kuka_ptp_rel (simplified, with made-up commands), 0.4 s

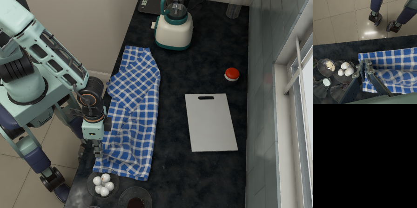R joints 17 13 31 132 -32 36 -2, 400 24 82, 13 -17 -98, -65 73 -22, 2. Torso joints 404. Camera 818 -171 1029, -36 42 -83, 73 68 3

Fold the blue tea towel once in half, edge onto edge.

PTP_REL {A1 -2.24, A2 -0.69, A3 -1.23, A4 0.09, A5 -2.60, A6 0.22, A7 6.85}
GRIP(0.5)
